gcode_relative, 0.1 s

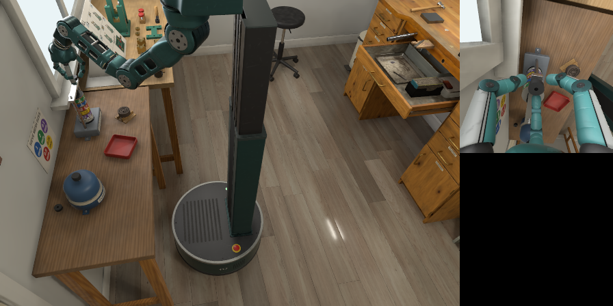R 561 -279 225, 1 -1 -100, -95 31 -1, 39, tips 0 -28 152, 24 14 152, -24 14 152. Base. Camera 83 871 1048, -10 -63 -77, -99 13 2

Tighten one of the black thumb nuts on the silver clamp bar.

G91 G1 X1.3 Y0.4 Z-0.2 A0.2 B0.1 C0.3 S39.6
